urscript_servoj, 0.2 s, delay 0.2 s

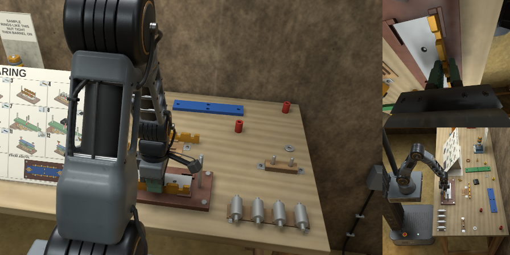R joints 1 23 131 0 26 -91, 394 -4 891, 0 0 -100, -100 1 0, 16. Torso joints 526. Base. Camera -189 -148 1522, 80 8 -60, 13 -99 3
servoj([0.0137, 0.3942, 2.2921, 0.0060, 0.4546, -1.5827])
rq_move(212)
set_torso([0.526])
set_base([0.000, 0.000, 0.0000])

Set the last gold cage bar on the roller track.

servoj([0.0094, 0.3547, 2.2434, -0.0065, 0.5437, -1.5675])
set_base([0.000, 0.000, -0.0003])
